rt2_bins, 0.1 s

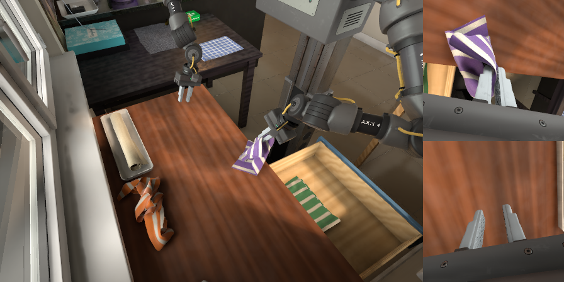R 466 -202 912, 38 12 -92, 93 -3 38, 29. L 332 198 954, 24 -42 -88, -2 -90 43, 7. Camera 783 602 1606, -32 -57 -76, -86 51 -1

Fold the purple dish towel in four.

0 128 128 128 128 128 128 187 123 134 128 126 128 127 245
